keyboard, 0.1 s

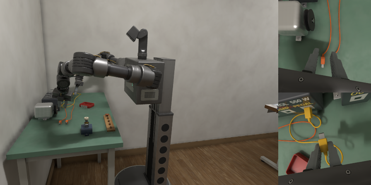R -543 427 1543, -19 94 -27, -39 18 90, 17. L -479 396 1118, -23 89 39, 97 21 10, 28. Base. Camera 1362, 1 25 97, 100 -5 0

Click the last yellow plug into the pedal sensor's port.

R> a12 f6 w18 i1 e2 j3 x17 L> a1 f6 s10 k1 q2 l3
